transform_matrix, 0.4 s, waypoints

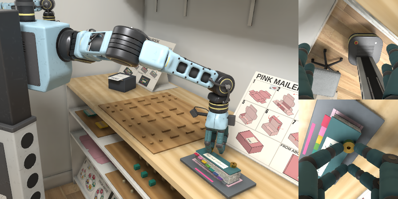R 86 -719 66, -1 -8 -100, 100 -8 -1, 14, tips 19 -14 131, 19 16 131, -19 6 127, -19 -8 128. L 415 222 237, 0 0 -100, 0 -100 0, 112, tips 19 66 131, 19 -66 131, -19 -66 131, -19 66 131. Base. Camera -737 -813 538, 86 35 -36, 39 -92 4
right matrix: 0.079 0.997 -0.013 0.086 0.994 -0.080 -0.076 -0.719 -0.077 -0.007 -0.997 0.066; gripper: 0.014; thumb: 0.019 -0.014 0.131; index: 0.019 0.016 0.131; middle: -0.019 0.006 0.127; ring: -0.019 -0.008 0.128
left matrix: 1.000 0.001 -0.002 0.415 0.001 -1.000 0.001 0.222 -0.002 -0.001 -1.000 0.237; gripper: 0.112; thumb: 0.019 0.066 0.131; index: 0.019 -0.066 0.131; middle: -0.019 -0.066 0.131; ring: -0.019 0.066 0.131
base: 0.000 0.000 0.000

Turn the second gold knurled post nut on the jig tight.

right matrix: 0.197 0.980 -0.022 0.084 0.978 -0.198 -0.072 -0.719 -0.075 -0.007 -0.997 0.066; gripper: 0.000; thumb: 0.019 -0.006 0.128; index: 0.019 0.004 0.126; middle: -0.019 0.003 0.126; ring: -0.019 -0.006 0.127
left matrix: 1.000 0.001 -0.003 0.416 0.001 -1.000 0.000 0.222 -0.003 0.000 -1.000 0.237
